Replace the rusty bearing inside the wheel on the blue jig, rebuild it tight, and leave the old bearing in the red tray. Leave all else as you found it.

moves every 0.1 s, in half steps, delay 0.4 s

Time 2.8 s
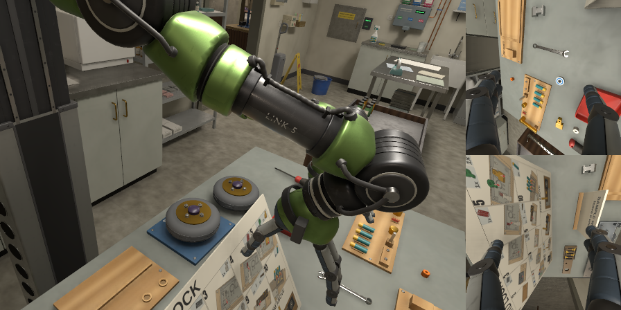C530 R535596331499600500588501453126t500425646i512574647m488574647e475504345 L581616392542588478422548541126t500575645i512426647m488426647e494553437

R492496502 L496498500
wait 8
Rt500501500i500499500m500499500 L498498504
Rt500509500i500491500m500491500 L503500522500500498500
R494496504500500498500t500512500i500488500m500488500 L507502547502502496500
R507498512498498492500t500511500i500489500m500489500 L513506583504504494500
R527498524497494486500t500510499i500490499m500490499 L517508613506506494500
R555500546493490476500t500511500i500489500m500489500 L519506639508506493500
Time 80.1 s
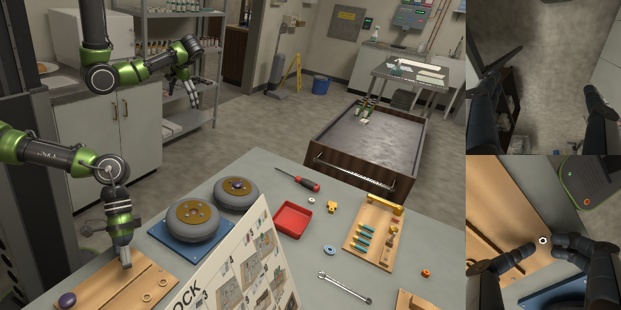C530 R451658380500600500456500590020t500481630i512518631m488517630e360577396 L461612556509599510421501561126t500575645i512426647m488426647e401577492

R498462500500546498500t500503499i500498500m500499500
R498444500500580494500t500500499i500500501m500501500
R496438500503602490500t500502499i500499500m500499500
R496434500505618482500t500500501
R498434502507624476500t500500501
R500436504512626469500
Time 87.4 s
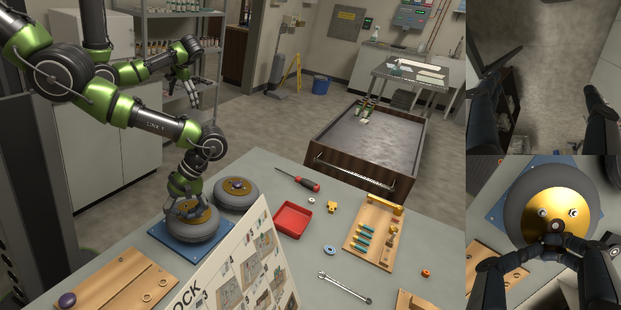C530 R488641406510599502591490541000t500491627i512509631m488501627e420548403 L461612556509599510421501561126t500575645i512426647m488426647e401577492

R496500504494358504500
R494500504496356502500t500512492i500484490m500496497
R492500503498356498500
R492500503498356498500
R492500502500360496500t500513491i500483489m500496497
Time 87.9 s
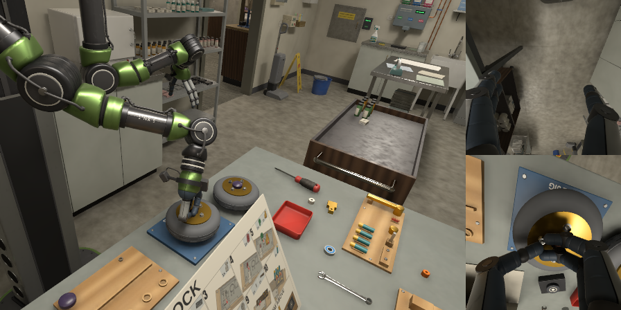C530 R488641407501600502509498600000t500491628i512509631m488500627e409558407 L461612556509599510421501561126t500575645i512426647m488426647e401577492

R492500500500368496500
R492500500500384494500
R496500498500422494500t500515490i500482488m500495496
hold
Ri500481487m500494496
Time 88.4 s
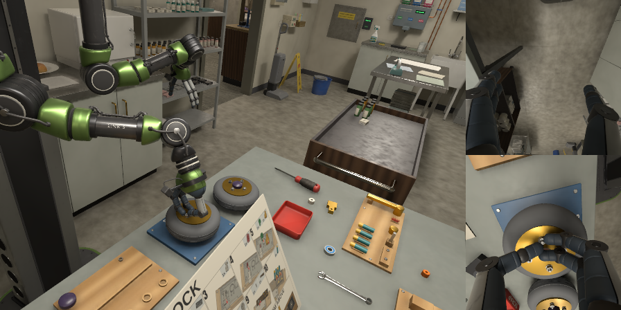C530 R487641408498600500418498558000t500491628i512509631m488500626e390569403 L461612556509599510421501561126t500575645i512426647m488426647e401577492

hold
Rt500516488i500480486
Rt500516489i500480487m500494496
Rt500508495i500490494m500497498
R496500500500502500500t500499500i500499500m500501500
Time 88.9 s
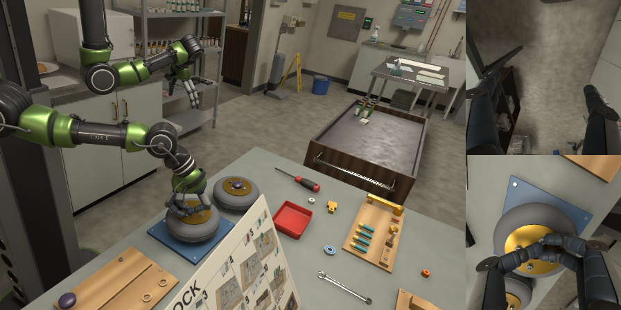C530 R486641408500600500400500508000t500492628i512509631m488499626e384572400 L461612556509599510421501561126t500575645i512426647m488426647e401577492

R496496500500508500500t500498500i500501500m500502500
R498492500500516500500t500497500i500503500m500503500
R500490498500542500500t500496500i500505500m500504500
R502490498500576500500t500493501i500508500m500513502
R502492498500608500500m500514503
